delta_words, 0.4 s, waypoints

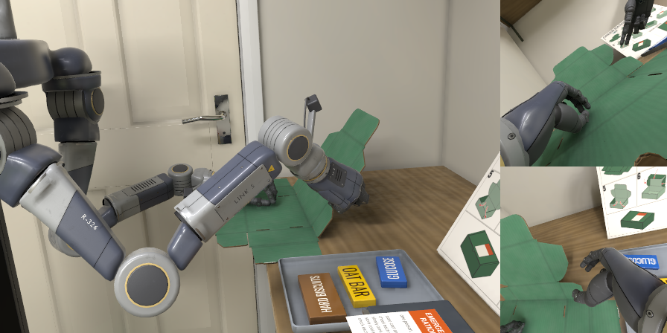R 149 314 894, -4 61 79, 94 28 -17, 49, tips 16 17 124, 23 82 125, 6 80 125, -10 40 65, -21 39 58. L 20 413 1133, 72 68 -11, -67 73 11, 0, tips 15 -44 120, 24 -60 126, 6 -59 125, -10 -40 66, -21 -39 60. Base. Camera 1247, -2 27 96, 100 6 0

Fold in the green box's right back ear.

R left 15 down 10 tipnear 15 ccw 5 tipright 6 open 12t500492500i500502500m500504501r500500501l500500502 L right 2 down 14 near 2 tipleft 1 open 46t502545505i500501499m500500500l500500500 B499500500
